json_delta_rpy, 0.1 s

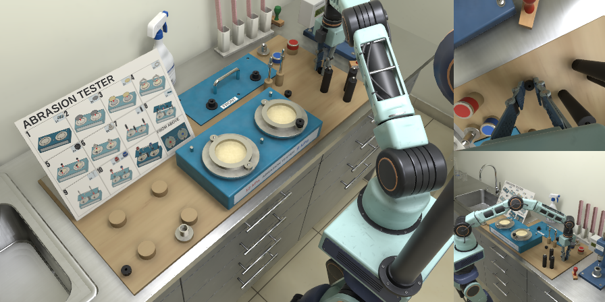R 535 -424 37, -1 0 -100, -99 17 1, 23. Base. Camera -91 670 1002, 46 -46 -76, -70 -72 1

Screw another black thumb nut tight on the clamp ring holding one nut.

{"arm": {"position": {"x": 0.3, "y": 0.4, "z": 6.0}, "rotation": {"roll": 0.0, "pitch": 0.0, "yaw": 1.2}, "grip": 0.00}}
